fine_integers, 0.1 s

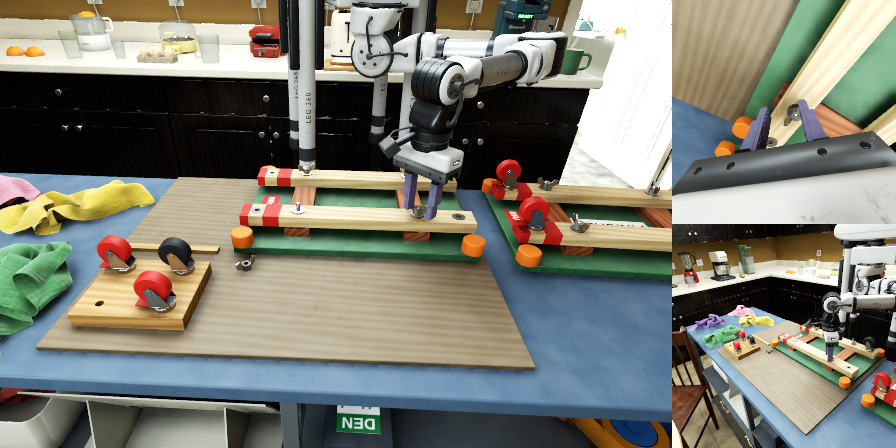R 651 -30 897, 1 1 -100, -87 -50 -1, 39. Base. Camera 1240 -328 1263, -82 19 -54, 22 98 2
65144,-3039,89703,-27147,15651,-37,3943,0,0,0

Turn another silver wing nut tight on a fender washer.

63726,-1375,89603,-27839,14470,90,3979,-14,-11,1
